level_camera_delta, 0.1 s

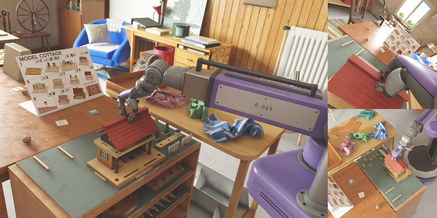R -84 484 912, 0 100 0, -77 0 64, 15, tips 15 33 121, 24 63 123, 6 63 122, -8 28 65, -17 31 57. Base. Camera 692, 5 43 90, 99 -10 0

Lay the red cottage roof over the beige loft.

R500501501499501501485t501516494i499491498m500491496r500500499l500500501 B500500500
